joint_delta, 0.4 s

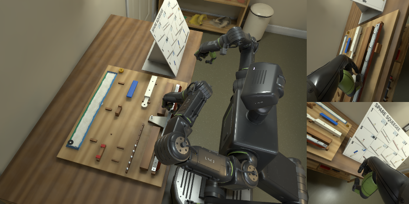R joints 144 93 -85 140 -78 110 -123, 257 -346 89, 0 1 -100, 98 -20 0, 7, tips 17 31 106, 18 63 108, 6 43 74, -10 40 66, -22 39 60. L joints 124 14 -89 120 84 -90 69, 358 -14 50, 16 33 -93, -86 50 3, 0, tips 17 -35 106, 19 -54 108, 7 -43 67, -10 -41 60, -22 -40 54. Torso joints 199. Base. Camera 289 621 945, 13 -59 -79, -96 -27 4

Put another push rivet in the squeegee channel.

R500500500500500500500501t500500500i500500500m500500500r500500500l500500499 L497497497504496501507500t500497499i500503499m500500500r500500500l500500500 B500500500
